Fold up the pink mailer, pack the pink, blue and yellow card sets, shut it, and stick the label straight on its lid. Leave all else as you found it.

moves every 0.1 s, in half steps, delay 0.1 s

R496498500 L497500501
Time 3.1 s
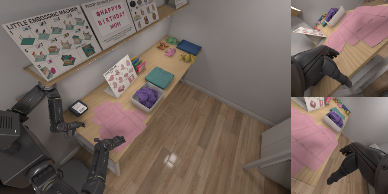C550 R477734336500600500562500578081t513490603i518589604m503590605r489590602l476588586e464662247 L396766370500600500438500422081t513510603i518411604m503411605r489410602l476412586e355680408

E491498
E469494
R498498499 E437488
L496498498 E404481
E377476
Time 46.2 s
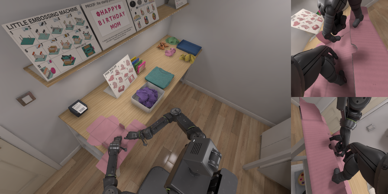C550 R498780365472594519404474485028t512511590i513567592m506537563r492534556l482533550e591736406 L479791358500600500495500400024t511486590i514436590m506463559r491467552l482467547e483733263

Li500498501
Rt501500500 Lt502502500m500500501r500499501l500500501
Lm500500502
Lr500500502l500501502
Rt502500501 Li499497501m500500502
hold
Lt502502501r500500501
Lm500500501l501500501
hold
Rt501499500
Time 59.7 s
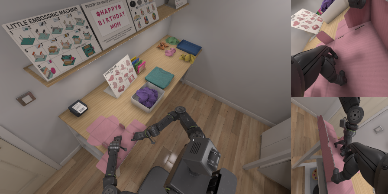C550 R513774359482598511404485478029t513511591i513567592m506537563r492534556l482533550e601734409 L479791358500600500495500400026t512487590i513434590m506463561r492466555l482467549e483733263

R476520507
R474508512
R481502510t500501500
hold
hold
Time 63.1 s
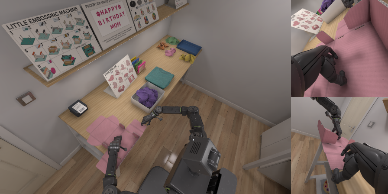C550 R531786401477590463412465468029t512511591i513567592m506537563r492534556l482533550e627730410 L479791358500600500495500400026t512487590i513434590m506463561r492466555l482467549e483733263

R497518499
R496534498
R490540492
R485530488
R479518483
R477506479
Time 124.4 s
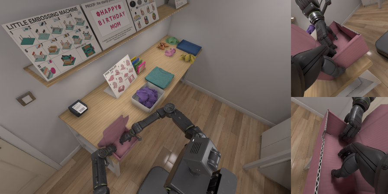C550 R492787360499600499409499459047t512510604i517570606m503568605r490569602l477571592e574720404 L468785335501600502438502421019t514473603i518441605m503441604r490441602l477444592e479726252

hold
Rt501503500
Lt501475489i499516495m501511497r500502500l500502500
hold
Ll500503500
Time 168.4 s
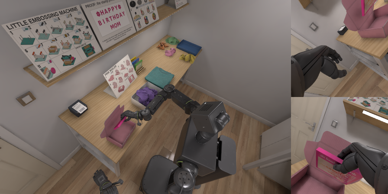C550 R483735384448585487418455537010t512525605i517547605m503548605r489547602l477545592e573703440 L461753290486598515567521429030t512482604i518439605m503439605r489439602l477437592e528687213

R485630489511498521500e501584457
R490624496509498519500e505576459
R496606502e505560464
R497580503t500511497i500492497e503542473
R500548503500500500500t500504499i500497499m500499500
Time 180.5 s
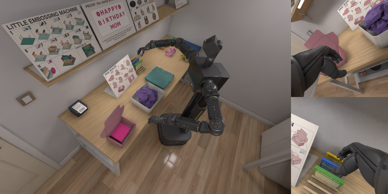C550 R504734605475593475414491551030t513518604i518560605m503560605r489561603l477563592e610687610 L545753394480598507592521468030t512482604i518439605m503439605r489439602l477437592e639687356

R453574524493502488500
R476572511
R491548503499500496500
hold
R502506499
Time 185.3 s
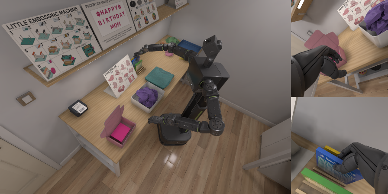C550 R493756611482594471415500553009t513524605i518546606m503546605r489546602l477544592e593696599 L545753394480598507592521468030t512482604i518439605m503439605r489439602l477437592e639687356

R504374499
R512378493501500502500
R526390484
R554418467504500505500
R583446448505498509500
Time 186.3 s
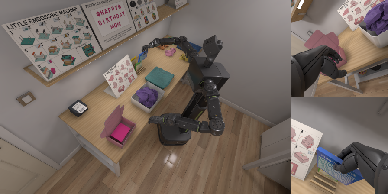C550 R515722597474594477416490553009t513525605i517547606m503546605r490545602l476544592e620682613 L545753394480598507592521468030t512482604i518439605m503439605r489439602l477437592e639687356

R582490410503492509500
R559492400503488508500
R537494391503484508500l501499500
R514496380500480506500
R499498375500476506500
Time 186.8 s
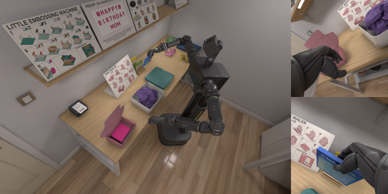C550 R531720575467592479414480547009t513525604i517547606m503546605r489545602l476544592e630679614 L545753394480598507592521468030t512482604i518439605m503439605r489439602l477437592e639687356

R490498369500474506500
R490498367500474506500
R490498367500474506500e408522476
R489498370503476508500e404518469
R489496370503476508500
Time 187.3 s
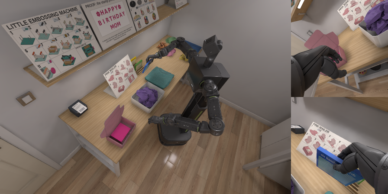C550 R528720547468591473408476530009t513525604i517547606m503546605r490545602l477543592e614684611 L545753394480598507592521468030t512482604i518439605m503439605r489439602l477437592e639687356

R489496370501476508500
R489496370500476506500
R489496370501476508500t498515495
R489496370501474508500e408520429
R489496370501474508500e412514424
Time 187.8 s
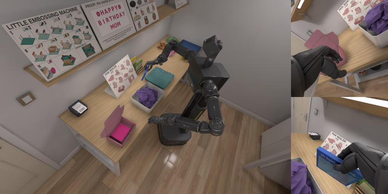C550 R525719518468590469405471513009t513525604i517547606m503546605r490545602l477543592e593688601 L545753394480598507592521468030t512482604i518439605m503439605r489439602l477437592e639687356

R489496370501476508500e417514420
R489496378500478506500e425510419
R492498415499484504500
R497498458
hold
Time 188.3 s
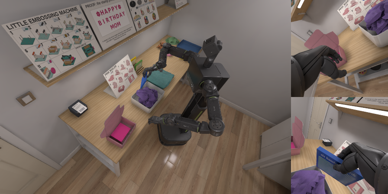C550 R522719493470589465406467498009t513525604i517547606m503546605r489545602l477543592e576691584 L545753393480598507592521468030t512482604i518439605m503439605r489439602l477437592e639688356

hold
hold
hold
hold
R501498504
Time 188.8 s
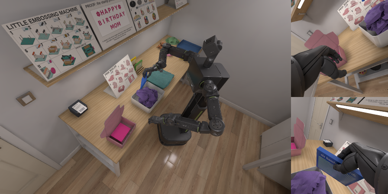C550 R522719493469588465406466497009t513525604i517547606m503546605r489545602l477543592e575691583 L545753394480598507592521468030t512482604i518439605m503439605r489439602l477437592e639688356

R502498506
hold
hold
hold
hold
B500501499
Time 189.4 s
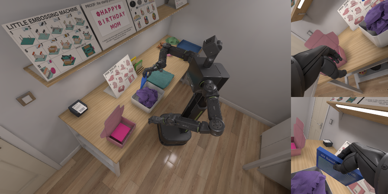C550 R522719493469588465406466497009t513525604i517547606m503546605r489545602l477543592e575691584 L545753394480598507592521468030t512482604i518439605m503439605r489439602l477437592e639688356

B501505498
B502511496
Rt497514495i500491496r500500501 B503517494
B504522491
B505527489
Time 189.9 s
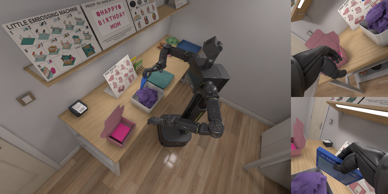C550 R522719490469588465406466499009t512524604i518546605m503546605r489546602l476544592e576691580 L543753390480598507592521466030t512482604i518439605m503439605r489439602l477437592e637688352

Ri499493497r500498499 B506532487
B507537486
B507542484
B508547482
B509550480
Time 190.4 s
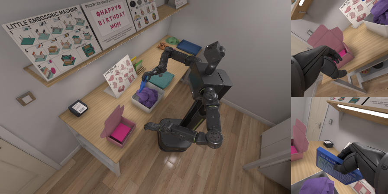C550 R520719478467588467406466504009t512524604i517547605m503546605r489545602l476544592e579691566 L536753377481598508590521461030t512482604i518439605m503439605r489439602l477437592e629688335

B511554478
B511557477
R500500500 B511560476
B512562476
B513565475
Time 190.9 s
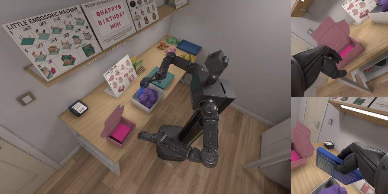C550 R517719460465588469406466511009t512524604i517547605m503546605r489545602l476544592e583691542 L525753359481598509587521455030t512482604i518439605m503439605r489439602l477437592e613688308

B513566474
B513567473
B513567473
Rt499515496m501496499 B513567474
B513567474
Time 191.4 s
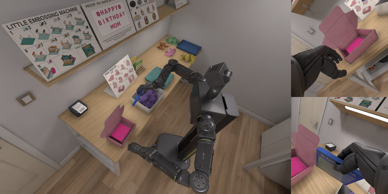C550 R510719436461588473408466521009t512524604i517547605m503546605r489545602l476544592e584691513 L507753334483598511581521446030t512482604i518439605m503439605r489439602l477437592e591688277

B513566474
B512565474
B512563475
B512561476
B511558477
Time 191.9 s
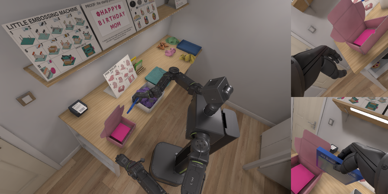C550 R502719417459588477410466529009t512525605i517547605m504546606r489545602l476544592e583691484 L490753315484598513576521439030t512482604i518439605m503439605r489439602l477437592e567688249

B510554478
B509551480
B509547482
B508543483
B507538485
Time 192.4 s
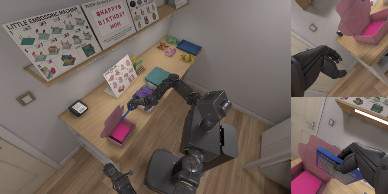C550 R493719399457588481413466536009t512525605i517547605m504546606r489545602l476544592e580691461 L473753299485598514571521432030t512482604i518439605m503439605r489439602l477437592e545688228

B506534487
B505529489
B504523490
B503517493
B502512495
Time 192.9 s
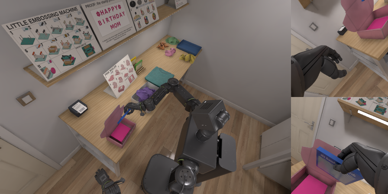C550 R488719390457588483415466540009t512525605i517547605m504546606r489545602l476544592e577691448 L463753291486598515568521429030t512482604i518439605m503439605r489439602l477437592e531688216

B501507497
hold
hold
hold
R492538488505498507500
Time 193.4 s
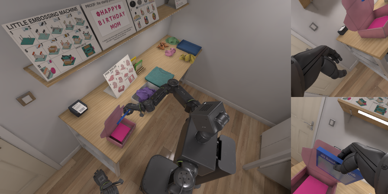C550 R488719389456588483415466541009t512525605i517547605m504546606r489545602l476544592e577691445 L462753290486598515567521429030t512482604i518439605m503439605r489439602l477437592e528688214

R480578474511494515500
R473610464514492521500
R471618463515490522500e479584464
R476622467514492523500e483582463
R479622475514494523500e490580461
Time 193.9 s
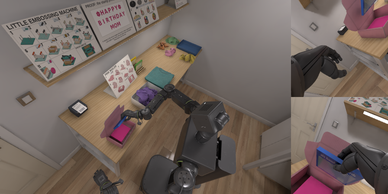C550 R482737384448584487418454534009t512525605i517547605m504546606r489545602l476544592e573703441 L462753290486598515567521429030t512482604i518439605m503439605r489439602l477437592e528688214

R484620488512496522500e498580460
R490612496509498519500e504572463
R493596502506498514500
R497574503t500511497i500495498m500497498
R500544503500500500500t500504499i500498499m500499499r500499500
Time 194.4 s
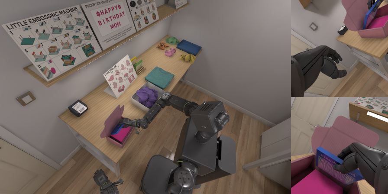C550 R478759382437578492424441528009t512525605i517547605m504546606r489545602l476544592e573718433 L462753290486598515567521429030t512482604i518439605m503439605r489439602l477437592e528687214

R504520501498502496500t500499500i500501500m500501500r500501500l500501500
R507506498497502492500t499499500i500501500m500501500r500502500l500502500
R513504495497502489500r500501500
R513504495497502489500t499500500i500501500m500501500r500502500l500502500
R513506495497502489500t500498500i500502500m500503500r500503500l500503500
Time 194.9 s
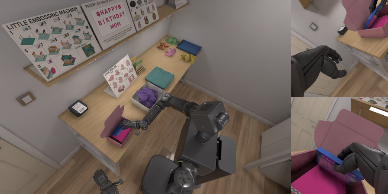C550 R478765381440579491422444529013t513522605i517548605m503547606r489547602l476545592e573721431 L462753290486598515567521429030t512482604i518439605m503439605r489439602l477437592e528687214

R513508495497502489500t500492500i500509500m500511500r500510500l500511500
R514510494497502486500t500498500i500504500m500505500r500506500l500507500
R513512495499504486500t500495499i500507500m500508499r500508500l500508500
R511512497501506484500t500500499i500503500m500503499r500504500l501506500
R510514495502508486500t500495500i500508500m500508500r500508500l500509500
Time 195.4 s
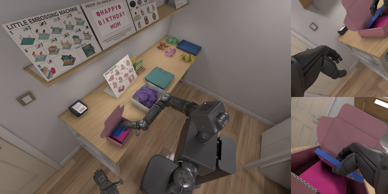C550 R481768380447584491418452532025t512517605i517555605m503556606r489555602l476554592e572720431 L462753290486598515567521429030t512482604i518439605m503439605r489439602l477437592e528687214

R510516495502508486500t500499500i500504500m500503500r500504500l500506500e481496491
R508518497502508486500t500494500i500508500m500507500r500508500l500509500
R507518498502508486500t501498500i500503500m500502500r500503500l500504500
R506518497502508486500t501492500i500507500m500507500r500507500l500508500
R506520497504506484500t500495500i500502500m500503500r500503500l500503500
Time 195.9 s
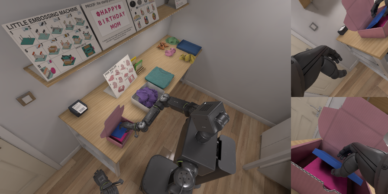C550 R483772379456590495415461536040t512512604i518565605m503564605r489565602l477566592e569720429 L462753290486598515567521429030t512482604i518439605m503439605r489439602l477437592e528688214

R504520498504506484500t500490500i500507500m500507500r500507500l501507499
R503522500502506486500t500494500i500503500m500503500r500503500l501502499
R503522500504506487500t500490499i500508500m500507500r500507500l500506499
R504524501504506487500i500505500
R503524500501506487500t500490499i500508500m500508500r500508500l500506498
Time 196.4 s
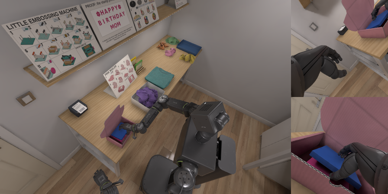C550 R483777379467594499413470540063t513498604i518574606m503573605r489574602l477576591e566721426 L462753290486598515567521429030t512482604i518439605m503439605r489439602l477437592e528688214

R503524500501504487500t500496500l500504498
R501516501t500503501
Rt500507501
Rl500501500
hold
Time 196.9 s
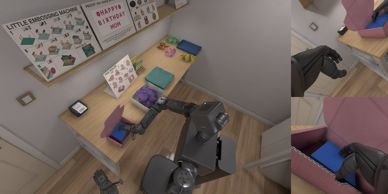C550 R484781379474596501412476542070t513497605i518580606m503579605r489580602l476581589e564722424 L462753290486598515567521429030t512482604i518439605m503439605r489439602l477437592e528688214

hold
R506474500496500502500e499486510
R508448500493500505500e502474521
R509412502486496506500
R509390505481494509500t500502500i500498500m500497500r500498500l500498501
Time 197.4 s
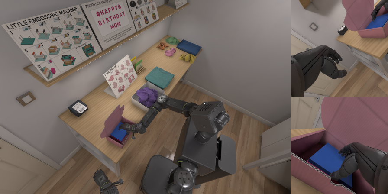C550 R484776379472596498413476542068t513499605i518580606m503579605r489580602l476581589e564720425 L462753290486598515567521429030t512482604i518439605m503439605r489439602l477437592e528688214

R508374512482494511500t500508500i500493500m500492500r500492500l500493502e523448551
R511370521486496512500t500511500i500489500m500488500r500489500l500489502e525444550
R514370526491496513500t500511500i500489500m500488500r500489500l500489501e526440548
R515370530493496513500t500510500i500489500m500489500r500488500l500493500e529438545
R516370533495496512500t500509500i500495500m500495500r500495500l500495500
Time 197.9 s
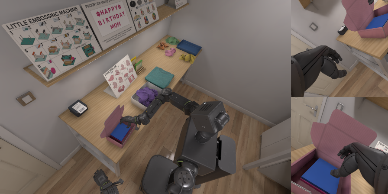C550 R485752381465593488413473542047t513509605i518569606m503568605r489569602l477570592e569709436 L462753290486598515567521429030t512482604i518439605m503439605r489439602l477437592e528688214

R517370535495498512500t500503500i500495500m500496500r500495500l500495500
R517370535495498512500t500503500
R517378532498498511500t500502499i500496499e529446527
R512414522498498509500t500508498i500495499m500498499e522456520
Rt500501500i500500499m500500499e510476509
